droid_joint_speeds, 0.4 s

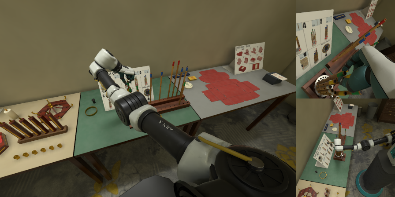R joints 67 -7 31 -41 -98 86, 652 -266 306, 0 -1 -100, 8 -100 1, 5, tips 16 32 124, 16 59 125, 7 45 63, -10 43 56, -22 42 51. Torso joints 456. Base. Head -32 44. Camera 63 -46 762, 61 -38 -70, -53 -85 0

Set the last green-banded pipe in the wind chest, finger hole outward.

[0.02, 0.00, 0.02, 0.00, -0.03, -0.02, 0.91, 0.000, -0.004, 0.000, 0.001, 0.011, 0.000, 0.000, -0.004, 0.022, 0.000, -0.006, 0.019, 0.000, -0.005, 0.016, 0.000, 0.000, 0.000, 0.000, 0.00, 0.00]
